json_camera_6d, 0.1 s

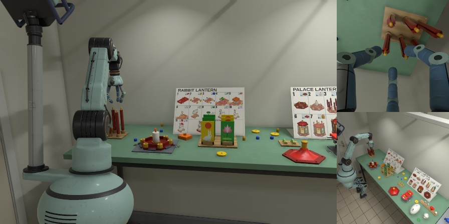R -310 -70 1558, 4 98 20, -87 -7 50, 45, tips 0 -30 146, 27 16 146, -27 15 146. Base. Camera 1274, -4 -98 -21
{"arm": {"position": [-0.310, -0.070, 1.558], "rotation": [-0.499, 0.194, -0.844, -0.866, -0.070, 0.496], "gripper": 0.045, "thumb": [0.000, -0.030, 0.146], "index": [0.027, 0.016, 0.146], "middle": [-0.027, 0.015, 0.146]}, "base": [0.000, 0.000, 0.000]}

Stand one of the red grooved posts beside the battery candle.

{"arm": {"position": [-0.300, -0.058, 1.570], "rotation": [-0.615, 0.190, -0.766, -0.788, -0.095, 0.609], "gripper": 0.045, "thumb": [0.000, -0.030, 0.146], "index": [0.027, 0.016, 0.146], "middle": [-0.026, 0.015, 0.146]}, "base": [0.000, 0.000, 0.000]}
